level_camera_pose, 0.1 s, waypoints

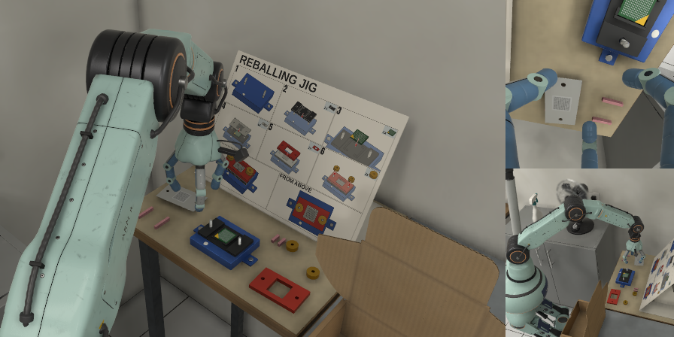R -87 732 909, -4 100 -4, -76 -5 -65, 75, tips 0 -45 147, 39 23 146, -39 22 146. Camera 1608, 2 59 80, 100 -4 0
R478683477496600496424495435075t500500500i500500500m500500500

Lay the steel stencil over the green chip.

R469686488498600499418498443075
